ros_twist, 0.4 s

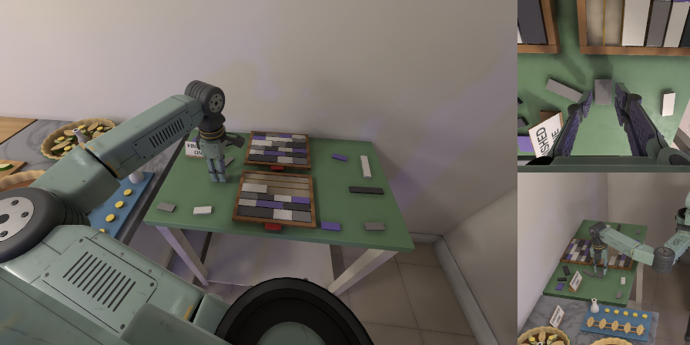R 587 303 839, -1 -1 -100, -96 -28 1, 38. Base. Head 22 48. Camera 229 29 1314, 62 25 -74, 37 -93 0

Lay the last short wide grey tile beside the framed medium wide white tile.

twist: {linear: {x: 0.000, y: 0.001, z: -0.006}, angular: {x: 0.02, y: -0.01, z: 0.00}}
gripper: {position: 0.038}
cmd_vel: {linear: {x: 0.000, y: 0.000}, angular: {z: 0.000}}
head: {pan: 0.00, tilt: 0.00}
